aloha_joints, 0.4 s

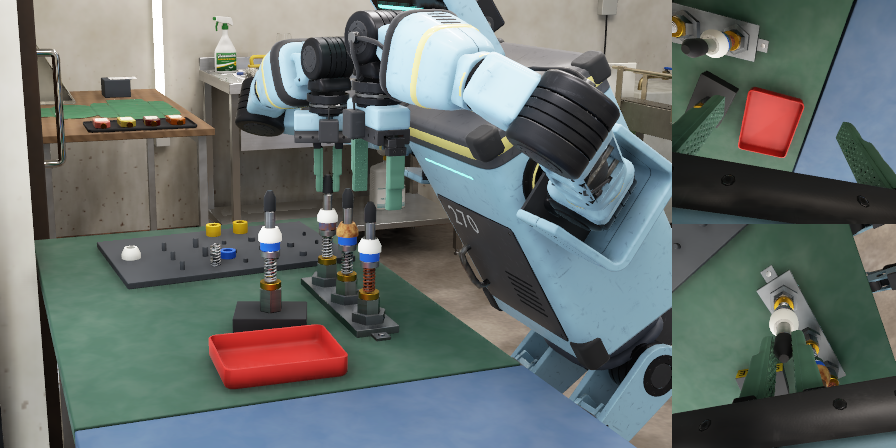R joints 127 28 -64 124 -68 110 -151, 349 -97 186, 0 0 -100, -95 30 0, 16. L joints 154 48 -88 118 123 -102 74, 384 198 239, 0 0 -100, 0 100 0, 110. Torso joints 351. Base. Camera 882 1385 531, -34 -91 -25, -94 35 1
[2.689, 0.831, -1.537, 2.061, 2.140, -1.778, 1.300, 1.00, 2.219, 0.483, -1.122, 2.165, -1.194, 1.917, -2.633, 0.15, 0.351, 0.000, 0.000, 0.000]

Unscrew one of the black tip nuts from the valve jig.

[2.688, 0.830, -1.537, 2.061, 2.140, -1.778, 1.300, 1.00, 2.204, 0.475, -1.110, 2.162, -1.199, 1.932, -2.722, 0.00, 0.351, 0.000, 0.000, 0.000]
